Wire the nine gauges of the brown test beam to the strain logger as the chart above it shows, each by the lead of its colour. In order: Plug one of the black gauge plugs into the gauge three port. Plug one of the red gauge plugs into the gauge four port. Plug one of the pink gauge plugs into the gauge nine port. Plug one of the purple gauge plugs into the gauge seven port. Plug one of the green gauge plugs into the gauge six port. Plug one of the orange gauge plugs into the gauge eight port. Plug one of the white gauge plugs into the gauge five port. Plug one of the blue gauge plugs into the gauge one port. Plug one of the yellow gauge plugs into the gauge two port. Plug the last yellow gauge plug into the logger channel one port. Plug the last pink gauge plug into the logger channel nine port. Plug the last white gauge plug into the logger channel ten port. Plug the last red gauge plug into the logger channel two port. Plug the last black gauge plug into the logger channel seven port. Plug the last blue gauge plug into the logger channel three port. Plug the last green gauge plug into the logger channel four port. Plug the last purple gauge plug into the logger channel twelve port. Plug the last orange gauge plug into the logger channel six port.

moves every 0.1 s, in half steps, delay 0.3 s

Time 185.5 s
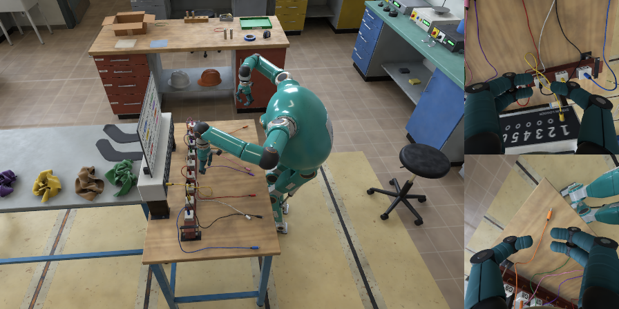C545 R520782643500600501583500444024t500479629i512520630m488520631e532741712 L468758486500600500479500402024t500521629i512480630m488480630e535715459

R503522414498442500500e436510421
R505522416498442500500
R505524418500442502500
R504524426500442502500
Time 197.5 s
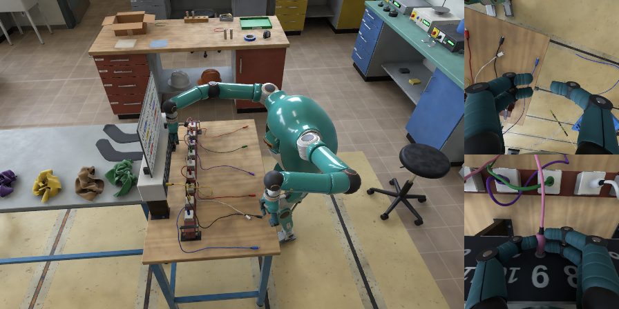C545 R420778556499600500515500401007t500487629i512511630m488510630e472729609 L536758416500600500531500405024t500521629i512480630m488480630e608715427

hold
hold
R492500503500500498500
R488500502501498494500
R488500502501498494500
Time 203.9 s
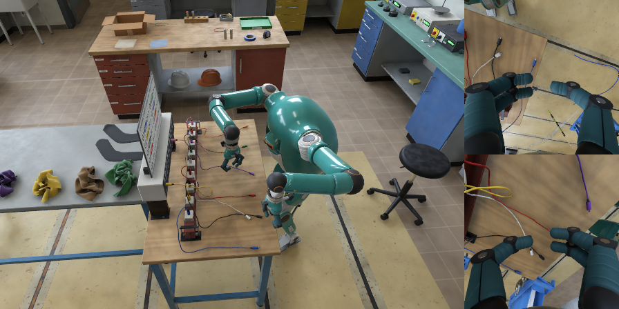C545 R500779501500600500574500567024t500479630i512520630m488520630e479729569 L542757411500600500535500406024t500521629i512480630m488480630e615715422

B505532539
B505530537
B504526533
B503521526
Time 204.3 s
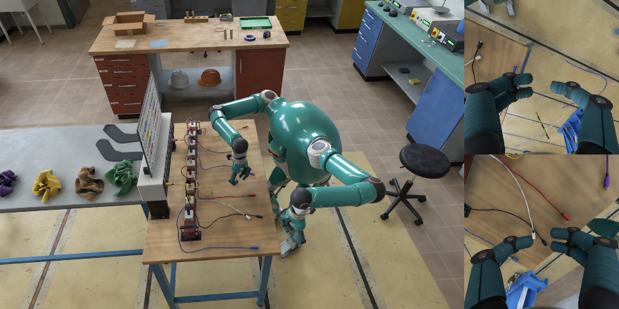C545 R511779478500600500566500575024t500479630i512520630m488520630e482729542 L562758392500600500545500411024t500521629i512480630m488480630e634715413

B503514518
B502507509
hold
hold
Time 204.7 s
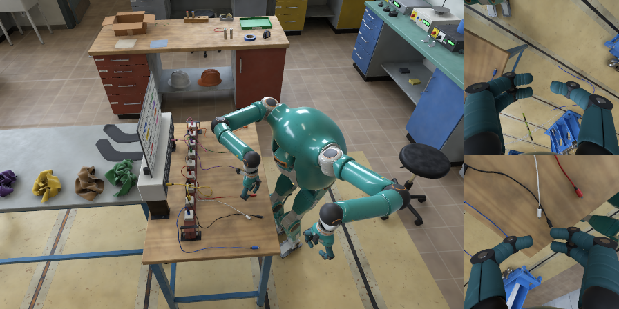C545 R522779460500600500558500581024t500479630i512520630m488520630e486729524 L581758379500600500553501415024t500521629i512480630m488480630e648715407

hold
R500500500
hold
hold
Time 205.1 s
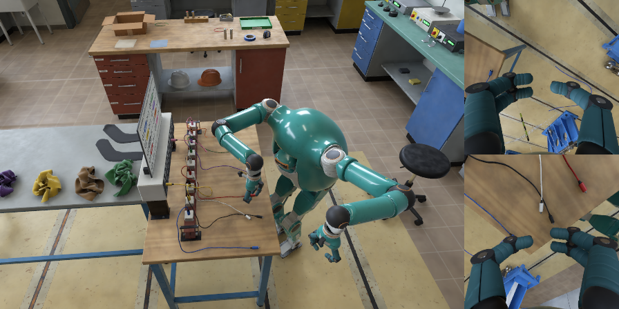C545 R522779459500600500558500582024t500479630i512520630m488520630e486729523 L582758379500600500554500416024t500521629i512480630m488480630e649715407

hold
R498522500500506500500
R494548499500512500500
R494574499500512500500
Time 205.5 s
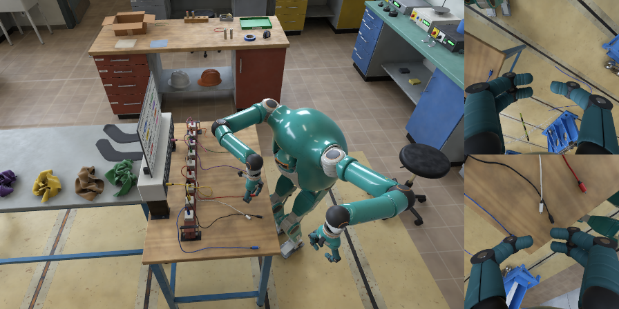C545 R522779459500600500558500582024t500479630i512520630m488520630e486729523 L582758379500600500554500416024t500521629i512480630m488480630e649715407

R496592499498510500500
R500602500498510500500
R500600500500508500500e502550500
R500580500
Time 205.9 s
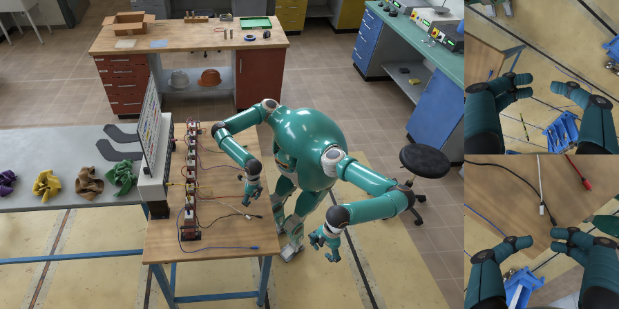C545 R521792458500600500564500577024t500479630i512520630m488520630e484738523 L582758379500600500554500416024t500521629i512480630m488480630e649715407

R500556500
R500530500
hold
hold
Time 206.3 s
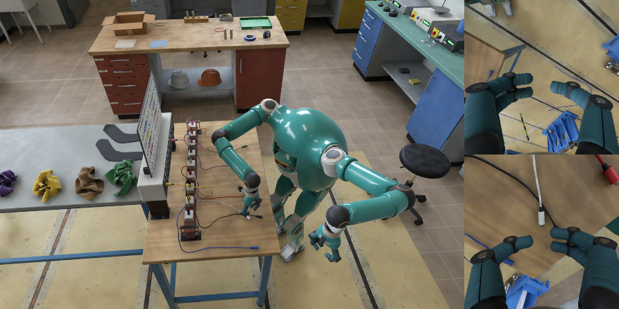C545 R521811458500600500567500574024t500479630i512520630m488520630e485747523 L582758379500600500554500416024t500521629i512480630m488480630e649715407

hold
hold
R490512503
R481528506500500502500
R481546508
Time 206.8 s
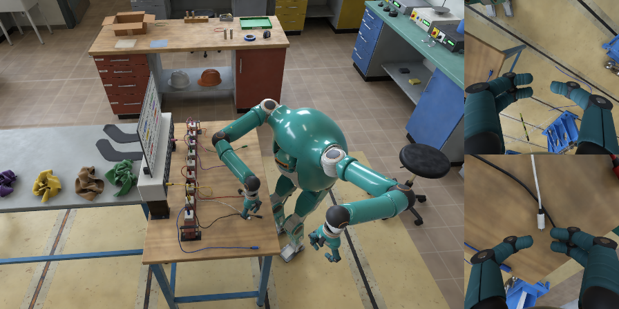C545 R521814458500600500567500574024t500479630i512520630m488520630e485748523 L582758379500600500554500416024t500521629i512480630m488480630e649715407

R487554504
R490536499498502500500
R493510493498504500500
R491500491500506502500
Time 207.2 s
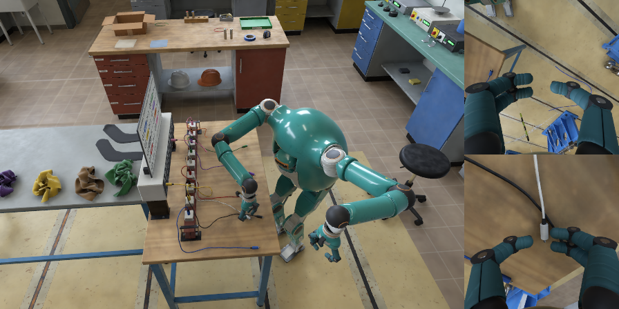C545 R517823460499600500567501574024t500479630i512520630m488520630e484753525 L582758379500600500554500416024t500521629i512480630m488480630e649715407

R493500489500508500500
R491508489500508500500
R491514491500506500500
R494512497500504500500
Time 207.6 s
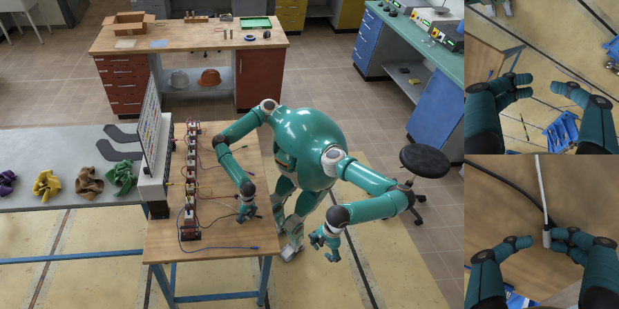C545 R516824458499600499570501572024t500479630i512520630m488520630e485754525 L582758379500600500554500416024t500521629i512480630m488480630e649715407

R496508499
hold
R500502500
hold
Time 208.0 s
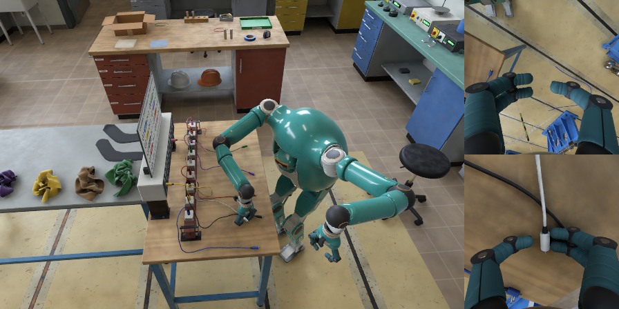C545 R514826457499600499573501569024t500479630i512520630m488520630e485755524 L582758379500600500554500416024t500521629i512480630m488480630e649715407

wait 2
R500504502i500501501
Rt500504500i500496501m500496501
Rt500505500
Ri500496501m500496501
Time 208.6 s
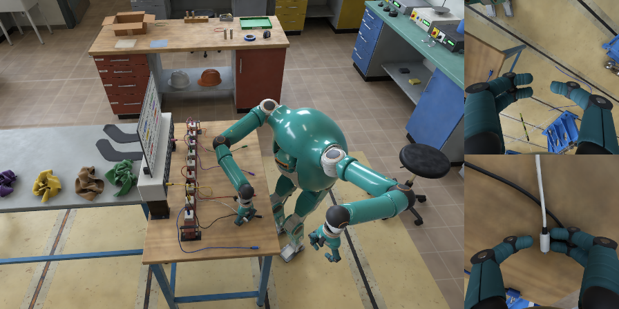C545 R514826457499600499573501569024t500479630i512520630m488520630e485755525 L582758379500600500554500416024t500521629i512480630m488480630e649715407

Rt500503500i500495500m500495500
Rt500503500i500495500m500495500
Rt500503500i500495500m500495500
Rt500503500i500495500m500495500
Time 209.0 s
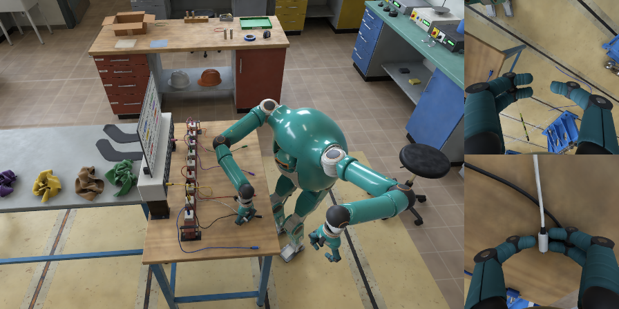C545 R515826457499600500573501569016t500484630i512517631m488516631e485755525 L582758379500600500554500416024t500521629i512480630m488480630e649715407

Rt500502498i500497499m500497499
Rt500511493i500491495m500491495
Rt500518487i500485491m500485491
Rt500519486i500484490m500484490
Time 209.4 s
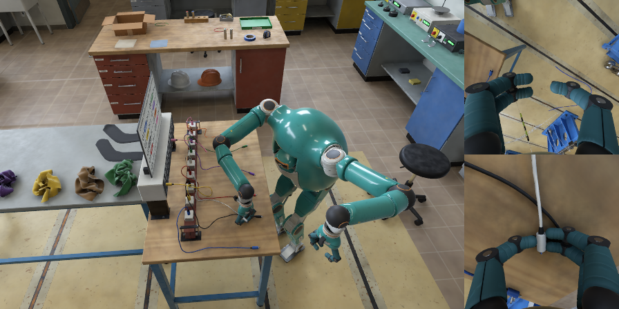C545 R515826457499600499573501569010t500485630i512513631m488512631e485755525 L582758379500600500554500416024t500521629i512480630m488480630e649715407

Rt500518488i500484491
hold
hold
R498480500m500484491
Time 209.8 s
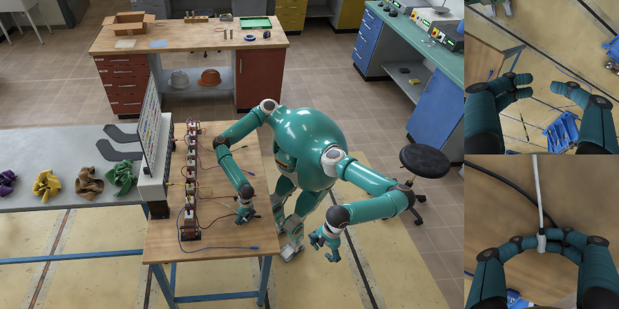C545 R514827457499600500573501569007t500488628i512512629m488511630e485755525 L582758379500600500554500416024t500521629i512480630m488480630e649715407

R496450503
R491416509e483448510
R488394517e478434517
R478386527502500498500
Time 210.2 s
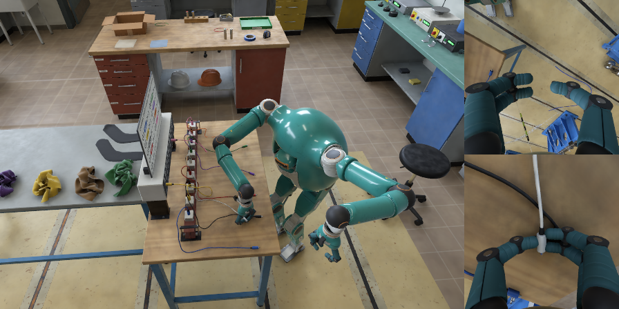C545 R514823457499600499573501569007t500488628i512512630m488511630e484753525 L582758379500600500554500416024t500521629i512480630m488480630e649715407

R469390538505502495500
R459394547505506493500
R454402554507514493500
R449416562507532491500e473456563
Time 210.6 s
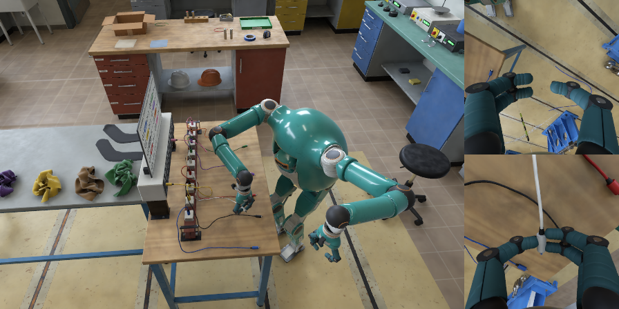C545 R511803461499600499573501569007t500488628i512512630m488511630e480742529 L582758379500600500554500416024t500521629i512480630m488480630e649715407

R442426569506550489500e474458575
R440440575505558491500
R437452578503560490500
R435464580501560490500
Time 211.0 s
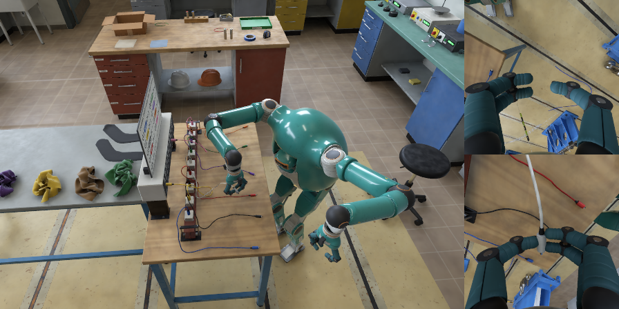C545 R501782473505600503581494558007t500488628i512512630m488511630e474731541 L582758379500600500554500416024t500521629i512480630m488480630e649715407

R434468584501560490500
R432472590501562490500e497482611
R429478593501560492500
R427480595499558494500
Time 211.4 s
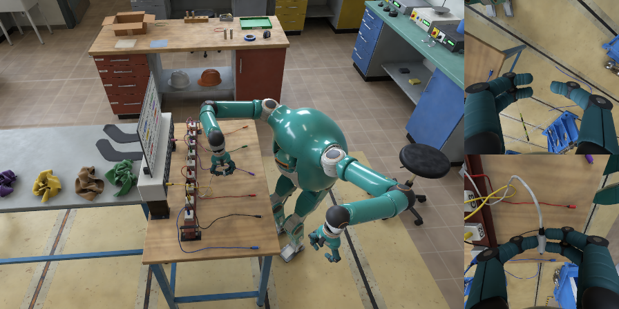C545 R486769492515599499598486511007t500488628i512512630m488511630e469726568 L582758379500600500554500416024t500521629i512480630m488480630e649715407

R427486597497558494500
R426490599497554494500
R426492599497552494500
R427496597497552496500e538484580
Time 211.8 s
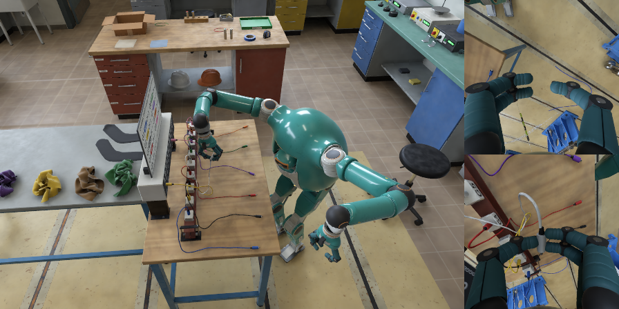C545 R470764513518598491592479466007t500488628i512512630m488511630e472724593 L582758379500600500554500416024t500521629i512480630m488480630e649715407

R424500599497552496500
R427502597497554496500
R427508595496556497500
R423518591494558499500
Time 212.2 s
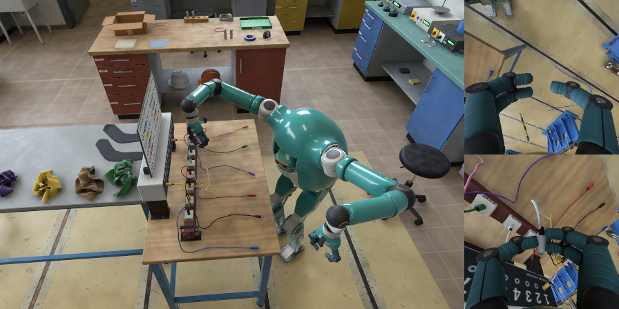C545 R454763535517597480569474433007t500488628i512512630m488511630e480721612 L582758379500600500554500416024t500521629i512480630m488480630e649715407

R424526587494558499500
R432538574496550499500
R440548557498538500500
R455550534498520500500
